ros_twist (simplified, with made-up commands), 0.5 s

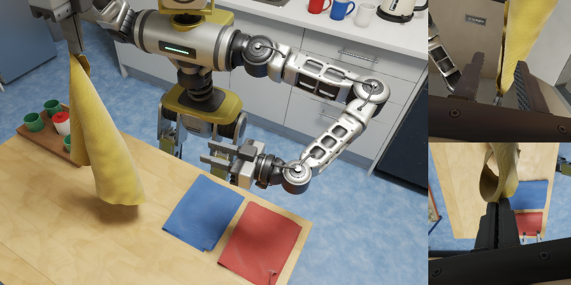R 415 -43 1362, 4 -4 -100, -100 -6 -3, 2. L 354 207 1109, 1 -100 -4, 100 1 0, 37. Base. Camera 832 422 1691, -64 -27 -72, -40 92 1

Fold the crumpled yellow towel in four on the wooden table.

right_twist: {linear: {x: -0.034, y: 0.028, z: 0.020}, angular: {x: 0.13, y: 0.02, z: -0.64}}
right_gripper: {position: 0.000}
left_twist: {linear: {x: 0.000, y: 0.000, z: 0.000}, angular: {x: 0.00, y: 0.00, z: 0.00}}
left_gripper: {position: 0.037}
cmd_vel: {linear: {x: 0.000, y: 0.000}, angular: {z: 0.000}}
